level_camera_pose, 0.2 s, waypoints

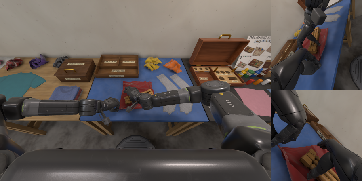R -49 587 352, -20 95 24, -55 -31 77, 96, tips 15 -12 123, 21 106 124, 4 106 126, -13 107 121, -27 101 104. L -132 574 241, 0 100 0, -68 0 -73, 0, tips 13 -47 123, 23 -48 125, 4 -51 125, -12 -47 122, -27 -48 110. Base. Head 0 54. Camera 624, 0 82 58, 100 0 0
R488647338480595524445469577096t500500500i500500500m500500500r500500500l500500500 L467643310500600500432500427000t500500500i500500500m500500500r500500500l500500500 B500500500 E500500

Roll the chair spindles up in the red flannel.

R488647340i500499500l499502499 Lt504483492i497511495m500505497
